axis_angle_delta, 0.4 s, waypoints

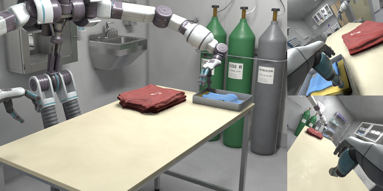R 577 -609 183, 17 46 -87, 30 81 50, 60, tips 21 18 153, 30 98 155, 6 98 155. L 703 551 97, 6 -29 -96, -19 94 -29, 112, tips 21 8 153, 30 -124 155, 6 -124 155. Base. Camera 2035 -1506 764, -64 71 -29, 74 67 0

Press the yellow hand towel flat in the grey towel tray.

right position: 0.0 0.0 0.0; gripper: 6.0; thumb: 0.0 0.0 0.0; index: 0.0 0.0 0.0; middle: 0.0 -0.1 0.0
left position: -0.4 -0.4 -0.2; rotation: -0.95 -0.30 -0.02 1.8; gripper: 11.2; thumb: 0.0 0.0 0.0; index: 0.0 0.0 0.0; middle: 0.0 0.0 0.0
base: 0.0 0.0 0.0
